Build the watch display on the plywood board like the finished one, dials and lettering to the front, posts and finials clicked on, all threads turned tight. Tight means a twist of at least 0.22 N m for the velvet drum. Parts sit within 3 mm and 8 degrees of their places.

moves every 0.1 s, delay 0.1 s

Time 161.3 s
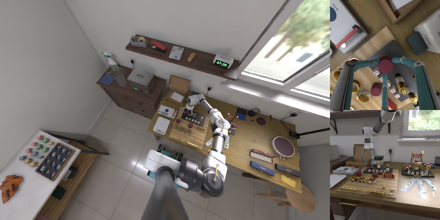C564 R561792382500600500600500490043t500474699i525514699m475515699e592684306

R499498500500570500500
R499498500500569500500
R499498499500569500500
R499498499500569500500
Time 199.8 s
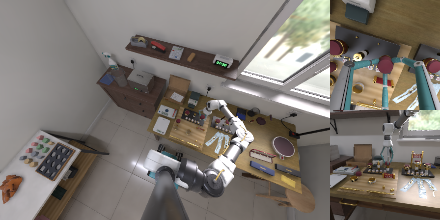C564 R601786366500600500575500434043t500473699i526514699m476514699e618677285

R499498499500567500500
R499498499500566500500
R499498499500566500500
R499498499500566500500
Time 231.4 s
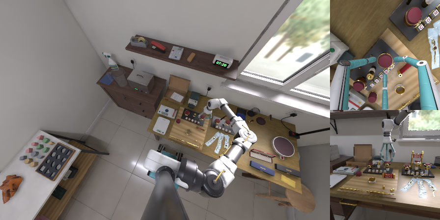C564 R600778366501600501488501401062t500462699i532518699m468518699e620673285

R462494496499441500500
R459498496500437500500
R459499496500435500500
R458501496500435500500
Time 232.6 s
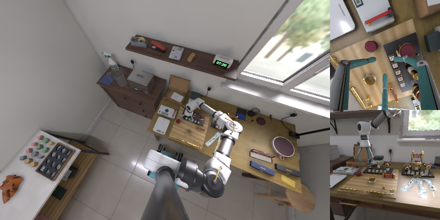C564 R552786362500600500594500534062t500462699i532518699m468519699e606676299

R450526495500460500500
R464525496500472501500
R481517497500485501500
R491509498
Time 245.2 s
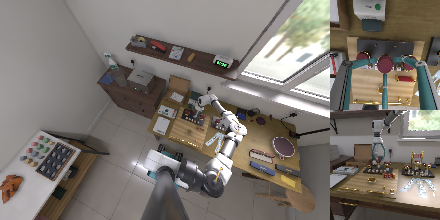C564 R581780374500600500573500432055t500466700i529517699m471517699e610675296

R499499499500430500500
R500499499500430500500
R499499500500429500500
R499499500500429500500
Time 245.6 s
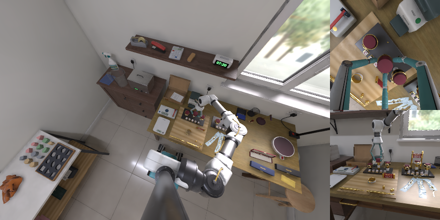C564 R582780374500600500600500507055t500466700i529517699m471517699e610675296

R499499500500429500500
R499499500500429500500
R499498500500433500500
R499498500500452500500
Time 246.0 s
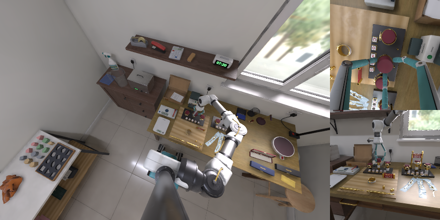C564 R582780374500600500562500579055t500466700i529517699m471517699e610675296

hold
hold
hold
hold
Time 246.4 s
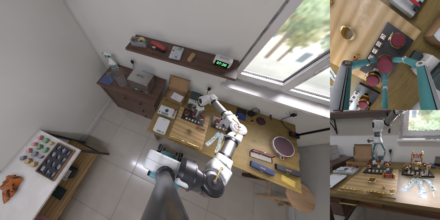C564 R582779374500600500534500594055t500466700i529517699m471517699e610674296

hold
Rt500505500i497498501m504498501
hold
R498499499500501500500t500505500i496498500m504498500
R499499499500506500500t500500499i495497500m505497500
R499499499500523500500m505497500
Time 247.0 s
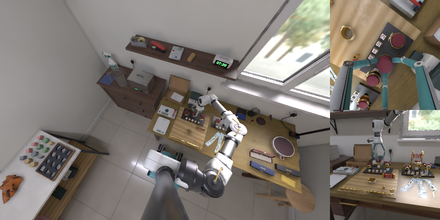C564 R582779374500600500534500594048t500470700i526515700m474515700e610674296

R499499499500543500500t500502499i498499499m502499499
R499499498500558499500t500509499i491496497m508495497
R498499498500564499500t500514498i484492495m516490495e500499500
R499499499500566499500t500516496i479489493m520487493
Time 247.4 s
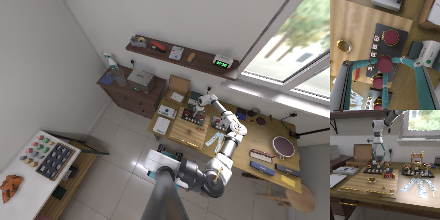C564 R582780374500600500568500573045t500471699i526514699m476515699e610675296

R499498499500566500500
R499498499501566500500i479490494m518487494
R499498499501567500500
R498498499500567500500
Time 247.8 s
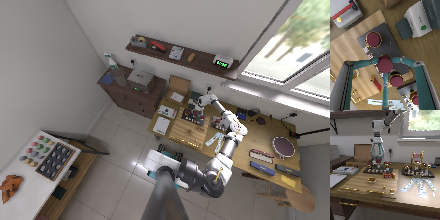C564 R582779374500600500599500515043t500472699i525513699m477515699e610674295

R498498499500567500500
R498498499500566500500
R498498499500566499500
R498498499500566500500
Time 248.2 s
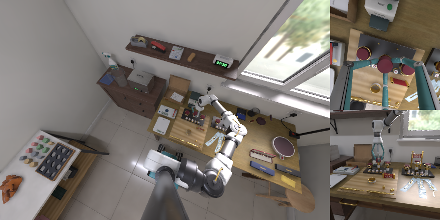C564 R581780374500600500574500433043t500472699i525513699m477515699e610675295

R498498500500566500500
R498498500500566500500
R498498500500567500500
R498498500500567499500e498500501
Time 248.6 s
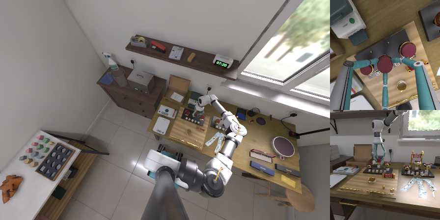C564 R581780374500600500507500400043t500472699i525513699m477514699e610676295

R499498500500567500500
R499498500500566500500
R499498500500566500500
R499498500500566500500t500515496i480491494m519488494
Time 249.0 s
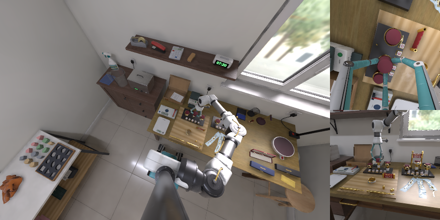C564 R581780374500600500435500424043t500472699i525514699m477515699e610677295

R499498500500566500500
R499498499500566500500
R499498499500566500500
R499498499500567500500
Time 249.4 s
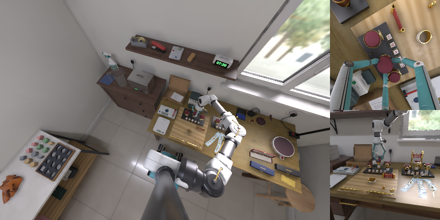C564 R581780374500600500400500491043t500472699i525514699m477515699e610677295

R499498500500567500500
R499498500500567500500e499500501
R499498499500563500500
R499497499500545500500
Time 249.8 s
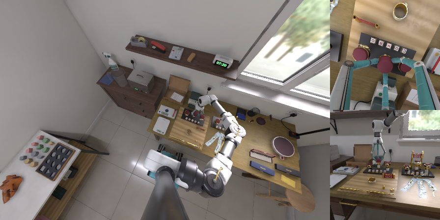C564 R581780374500600500423500564043t500472699i525514699m477515699e610678294

hold
hold
hold
hold
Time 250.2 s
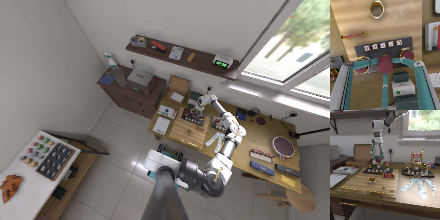C564 R581780374500600500453500588043t500472699i525514699m477515699e610678294

hold
Ri479492494
hold
R499497500
R499496500
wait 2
Rt500508498i490495497m510494497
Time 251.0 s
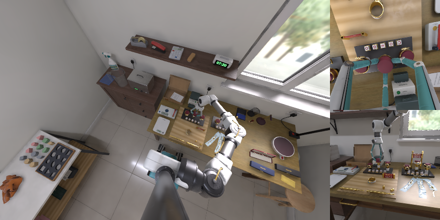C564 R581780374500600500453500588043t500472699i525514699m477515699e610678294

Rt500501500i499500500m500500501
R499497500500499500500t500499500i501501500m499500500
R499497500500493500500t500499500i501501500m499501500
R499498499500474499500t500498499i501501499m498501499
R498499499500453499500t500498500i502501500m497502500
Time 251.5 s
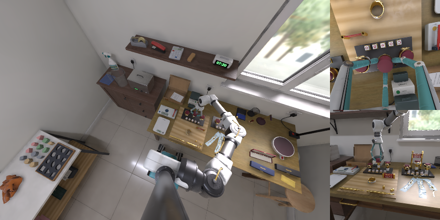C564 R582779374500600500452500588047t500470699i527516700m476516700e610678294

R498499499500438499500t500498500i502501500
R498499499499432500500t500499500
R498499499499430500500t500499500m498501500
R498499499500429500500m498500500
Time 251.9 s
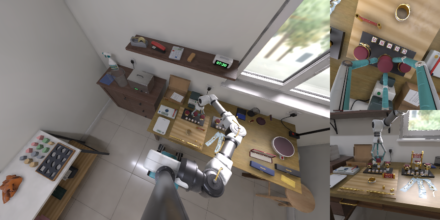C564 R582779374500600500410500543052t500468699i529517699m473517700e610677295

R498499499500429500500t500499501
R498499499500429500500
R498499498500430500500
R498499499500430500500
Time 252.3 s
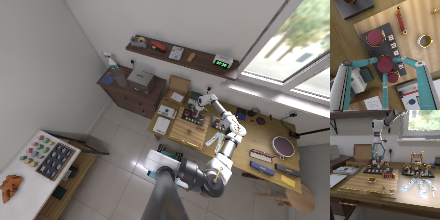C564 R581779374500600500407500463054t500467699i529517699m471517700e610677295

R499498498500430500500i501500500
R499498499500429500500
R499499499500429500500
R499499499500429500500
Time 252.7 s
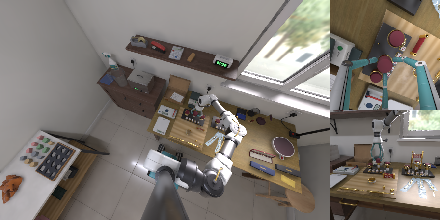C564 R581779374500600500464500407054t500467700i529517699m471517700e610676295

R499499499501429500500
R499498499501429500500
R499499499500429500500
R499499499500430500500e500496501
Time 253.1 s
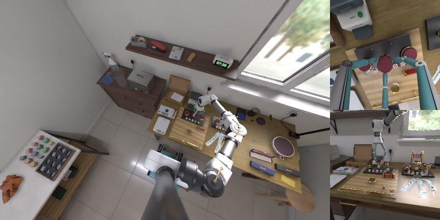C564 R581779374500600500545500411055t500467700i529517699m471517700e610676295

R499499499500430500500
R499498499500430500500
R500498499500429500500
R500499499500429500500
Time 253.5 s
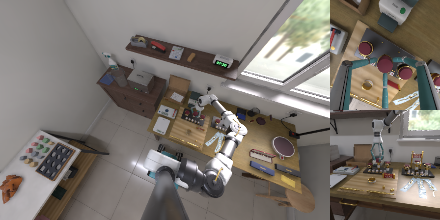C564 R581779374500600500596500472055t500467700i529517699m471517700e610674295

R499499500500429500500
R499499500500429500500
R499498500500429500500
R499498500500433500500
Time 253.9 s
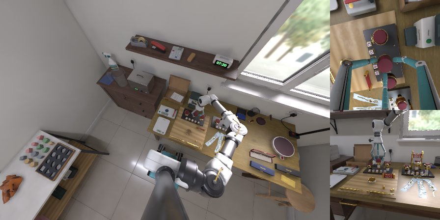C564 R582779374500600500585500553055t500467700i529517699m471517700e610674296

R499499500500453500500
R498499500500475500500
hold
hold
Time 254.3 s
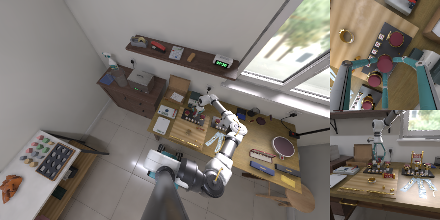C564 R582779374500600500540500592055t500467700i529517699m471517700e610674296

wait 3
R499499499
R499500499
hold
hold
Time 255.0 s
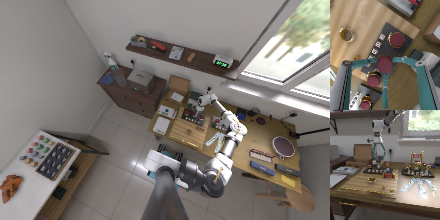C564 R582779374500600500538500592055t500467700i529517699m471517700e610674296

hold
Rt500503500i498499500m503498500
Rt500505500i496498500m505497500
R499499499500501500500t500505500i496498500
R499499499500505500500t500505500i496498500m505497500
R499499499500524500500t500500499i500501500m505497500
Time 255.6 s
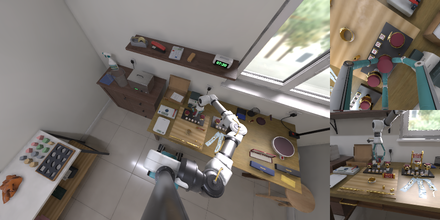C564 R582780374500600500538500592047t500470700i527515699m475515700e610674296

R499499499500545499500t500505499i493496499m507495498
R498499499500561499500t500511497i485492496m513491495
R498498499500567500500t500517495i479488493m518488493
R498498499501569500500
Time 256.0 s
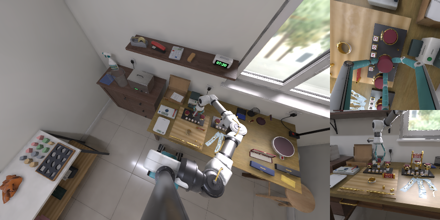C564 R582780374500600500573500569044t500471699i526515700m478514700e610675296

R498498499501569500500t500516496i481488494
R498498500500569500500e499499501
R498498500500569500500
R498498500500569500500
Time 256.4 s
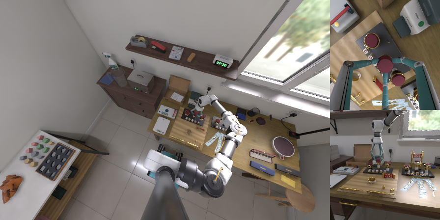C564 R581780374500600500600500496043t500472699i525515699m478514699e610675295

R498498500500569499500
R499498500500569500500
R499498500500569500500
R499498500500569500500
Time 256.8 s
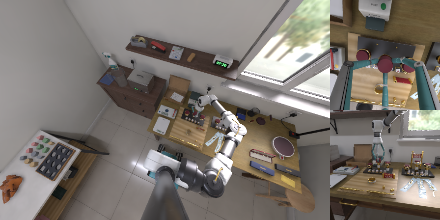C564 R581780374500600500566500425043t500472699i525515699m478514699e610675296

R499498500500570499500
R499498500500570499500
R499498500500569499500
R499497500500569500500
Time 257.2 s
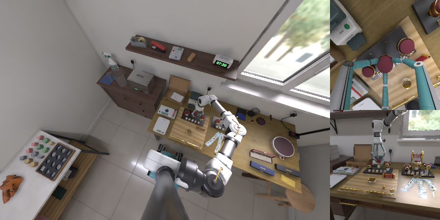C564 R581780374500600500491500400043t500472699i525515699m478514699e610676295

R499497500500569500500t500515497i482487494m517487494
R500497499500569500500
R500497499500569500500
R500498499500569499500
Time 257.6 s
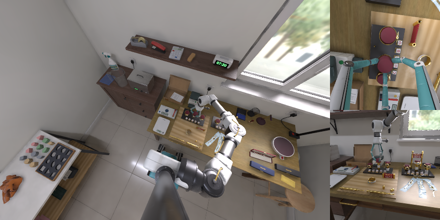C564 R581780374500600500422500438043t500472699i525515699m478514699e610677295

R500498499500570499500e499501501
R499497499500570500500
R499497499500569500500
R500497499500569500500
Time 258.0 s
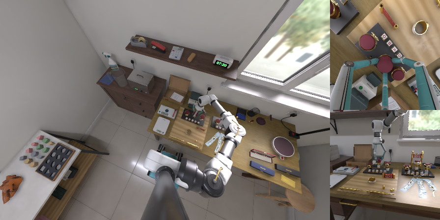C564 R581780374500600500401500514043t500472699i525515699m478514699e610677295

R499497499500565500500
R499497499500547500500
hold
R499497499500509500500
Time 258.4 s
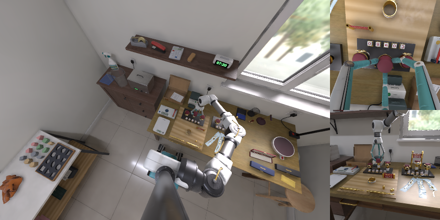C564 R582780374500600500436500577043t500472699i525515699m478514699e610678294

Ri482486494
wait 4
R498496498
hold
hold
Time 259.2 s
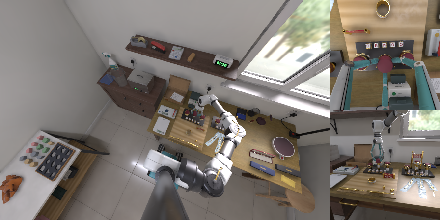C564 R582780374500600500442500582043t500472699i525514699m478514699e610678294

hold
Rt500508498i491493497m508494497
Rt500499500i500500501m501500500
R498496498500498500500i501500500m499500500
R498496499500493500500t500498500i501500500m499500500
R498497499500475500500t500498500i502500499m499500499
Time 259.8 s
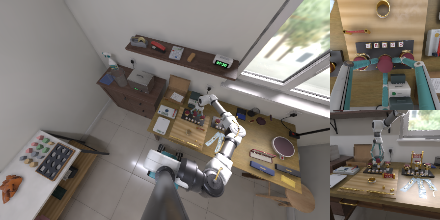C564 R581780374500600500442500582046t500470699i527516700m476515700e610678294

R498499499500454500500t500497500i502501500m499501500
R498499499500439500500i503502500m498502500
R498499499500433500500i501501500
R498499500500432500500
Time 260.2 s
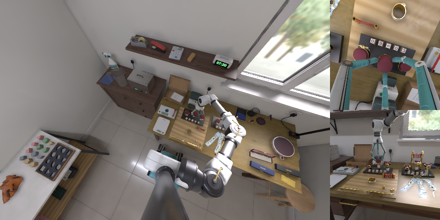C564 R581779374500600500413500550051t500467699i529516700m474516700e610678294

R498499500500431500500m498501500
R499499499500431500500t500499500m498501500e500496501
R499498499501431500500
R499498499501431500500m499500500
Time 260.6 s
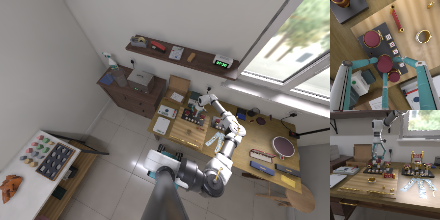C564 R581779374500600500404500472054t500467699i529517699m472517700e610677295

R498499498500431500500
R498499498500431499500
R498499499500431499500
R499499499500431500500
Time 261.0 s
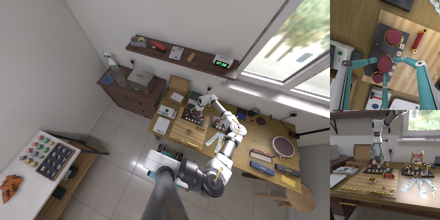C564 R581779374500600500453500412055t500466699i529517699m471517700e610676295

R499499499500431500500
R500499499500431500500
R499498499500430500500
R499498499500430500500
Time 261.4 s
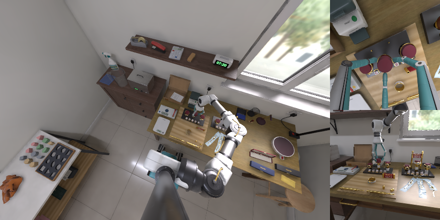C564 R581779374500600500532500405055t500466699i529517699m471517700e610675295

R499498499500431500500
R500499499500431500500
R500499499500431500500
R499498500500431500500
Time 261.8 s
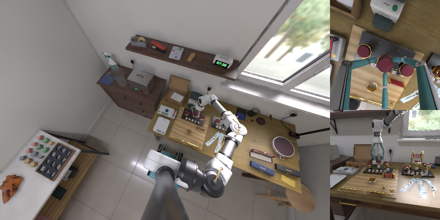C564 R581779374500600500591500458055t500466699i529517699m471517700e610675295

R499498500500431500500
R499498500500431500500
R499499499500434500500
R499499499500453500500e499497502
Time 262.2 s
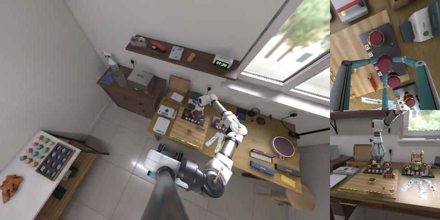C564 R582779374500600500593500537055t500466699i529517699m471517700e610675295

R499499499500475500500
hold
hold
hold
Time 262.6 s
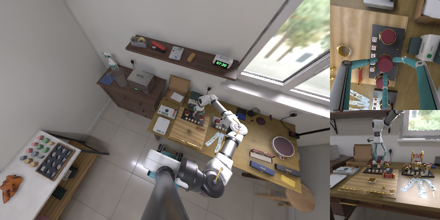C564 R582779374500600500570500571055t500466699i529517699m471517700e610674296

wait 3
R498500500
hold
hold
R499499499
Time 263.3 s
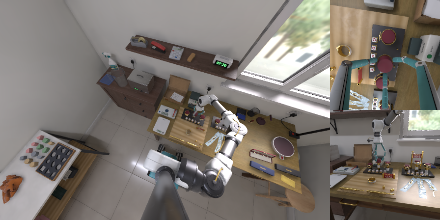C564 R582780374500600500570500571055t500466699i529517699m471517700e610674296

hold
R499499499
hold
Rt500504500i496498500m504497500
hold
Rt500505500i496498500m505497500
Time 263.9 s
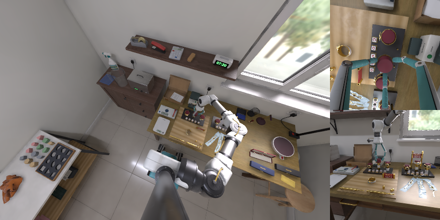C564 R582780374500600500570500571050t500468699i527516699m473516700e610674296

R499499499500502500500t500504500i496498500m505498500
R499499499500512500500t500501500i499499500m502499500
R499500499500530500500t500508498i489494497m511493497
R499501499500546500500t500517495i478488492m521487492
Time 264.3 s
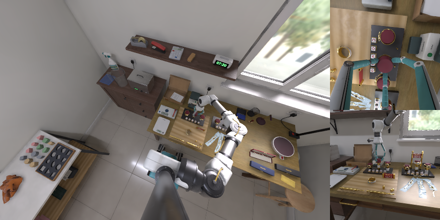C564 R582780374500600500575500566046t500470700i526514700m475515700e610674296

R498501499500556500500t500522493i470484489m528483489
R498500499500558500500i471485490
R498500499500559500500
R499500499500559500500
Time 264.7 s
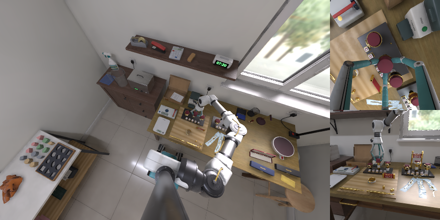C564 R581780374500600500600500509043t500473698i525514699m477514699e610675296

R499500499500559500500
R499501499500559500500
R499501499500559500500
R499501499500560500500
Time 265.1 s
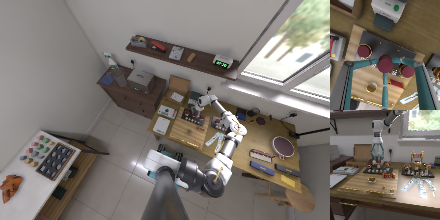C564 R581780374500600500582500443043t500473698i525514699m477514699e610676295

R499500499500560500500i471486490m526483490
R499500499500559500500
R499501499499559500500
R499501499499559500500
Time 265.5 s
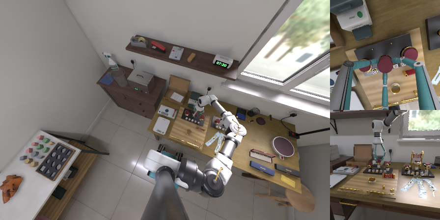C564 R581780374500600501527500404043t500473698i525514699m477514699e610676295

R498501499500559500500
R498501499500559500500
R499501499500559500500
R499501499500557500500
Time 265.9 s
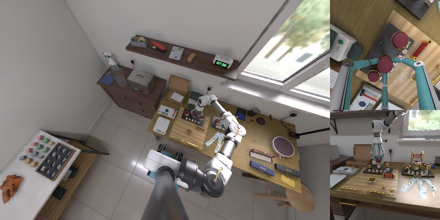C564 R581780374500600500459500409043t500473698i525514699m477513699e610677295

R498501499500547500500
R498501499500537500500i470487490
R499500499500530500500
R499501499500527500500
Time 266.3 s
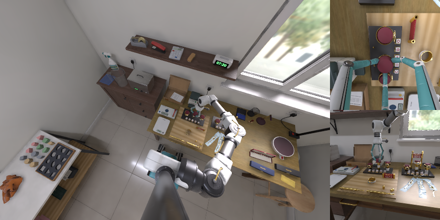C564 R581780375500600500418500442043t500473698i525513699m477514699e610678295

R499501499500526500500
R498501499500524500500i470489491m526482490
R499499499500497500500
hold
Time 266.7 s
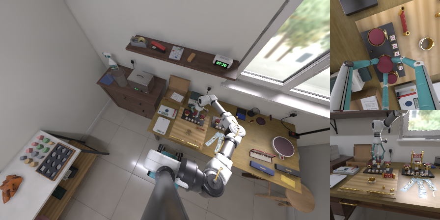C564 R581780375500600501405500467042t500473698i526513699m478515699e610678295

Ri469490490m525481490
Ri470487490
R498499500m528484490
R498499500500501500500
